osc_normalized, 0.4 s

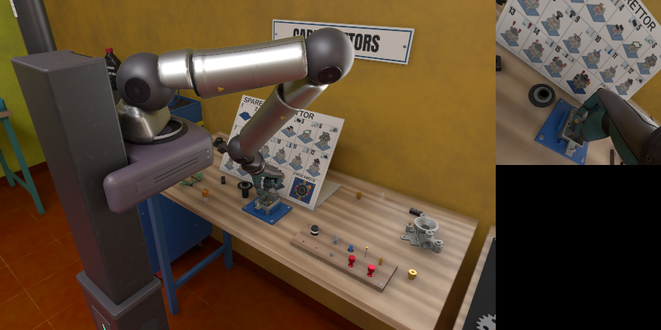R 390 -39 55, 0 0 -100, 100 0 0, 0, tips 15 36 125, 16 56 126, 7 44 66, -10 41 60, -22 40 54. Base. Camera -316 -592 657, 66 58 -48, 65 -76 -2

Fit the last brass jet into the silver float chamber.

[-0.005, -0.006, -0.044, 0.016, -0.055, 0.134, 1.00, 0.000, 0.000, 0.000, 0.000, 0.000, 0.000, 0.000, 0.000, 0.000, 0.000, 0.000, 0.000, 0.000, 0.000, 0.000, 0.000, 0.000, 0.000]
